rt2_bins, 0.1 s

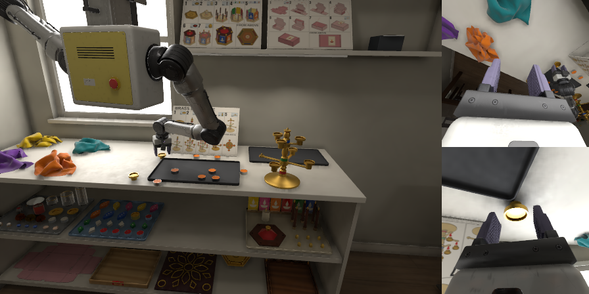R 348 48 45, 19 18 -97, -70 71 0, 62. L 290 460 382, 0 0 -100, 60 -80 0, 52. Base. Camera -802 -692 570, 89 30 -35, 32 -95 1

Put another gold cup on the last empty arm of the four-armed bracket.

0 128 128 124 128 128 128 87 128 128 128 128 128 128 113 128 128 128
